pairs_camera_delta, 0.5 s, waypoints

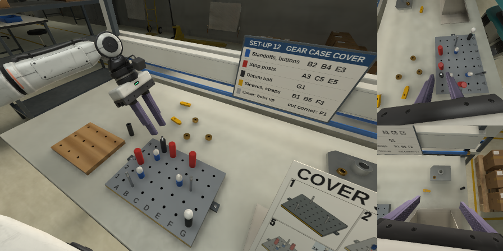R 446 49 228, 19 55 81, 77 43 -47, 128. L -102 4 539, 40 79 46, -43 61 -67, 37. Base. Camera 498, 0 -74 -67

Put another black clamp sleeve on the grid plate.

R: position x=+0 y=+0 z=+0 | L: position x=-68 y=-24 z=+46 rotation rx=+2.0 ry=-32.9 rz=-12.0 grip=-1 | base forward=+0 left=+0 turn_left=+0.0
